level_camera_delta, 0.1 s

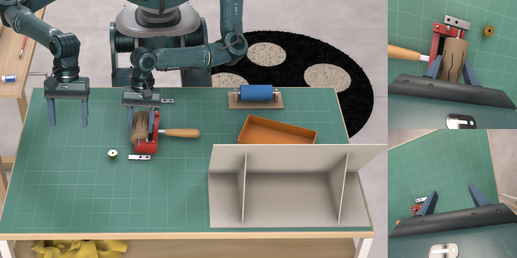R -315 1182 1262, 0 93 -37, -100 1 4, 74. L -136 1310 1377, -5 93 -37, -100 -5 2, 49. Base. Camera 1344, 1 69 72, 100 -2 0

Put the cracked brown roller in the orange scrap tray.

R500500500 L501490500500500500490 B500500500
